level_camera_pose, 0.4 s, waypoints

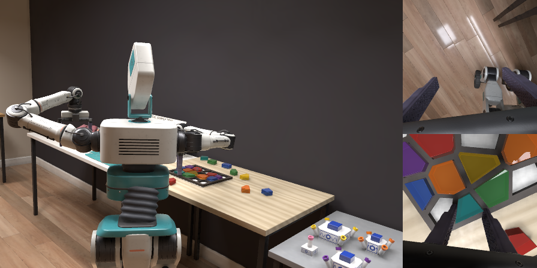R -97 624 2027, 0 100 0, 16 0 -99, 51. L -623 429 1789, 0 100 0, 92 0 40, 128. Base. Camera 656, 1 19 98, 100 -5 0
R476656757500600500516500401051 L344607697500600500592500540128 B500500500

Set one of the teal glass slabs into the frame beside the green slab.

R476656757500600500516500401074
